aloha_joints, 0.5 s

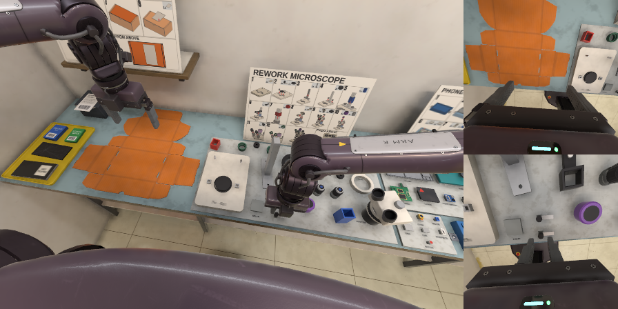R joints 92 31 -116 118 -66 -11 -5, 349 -102 66, 0 0 -100, 0 -100 0, 27. L joints 138 55 -139 101 -78 23 -53, 474 353 264, 0 0 -100, -1 -100 0, 110. Torso joints 726. Base. Camera 127 13 666, 56 9 -82, 16 -99 0
[2.401, 0.963, -2.428, 1.764, -1.358, 0.405, -0.928, 1.00, 1.598, 0.548, -2.031, 2.067, -1.156, -0.188, -0.096, 0.25, 0.726, 0.000, 0.000, 0.000]

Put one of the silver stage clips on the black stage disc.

[2.401, 0.962, -2.428, 1.764, -1.358, 0.405, -0.928, 1.00, 1.544, 0.530, -2.059, 2.016, -1.114, -0.231, -0.133, 0.25, 0.726, 0.000, 0.000, 0.000]
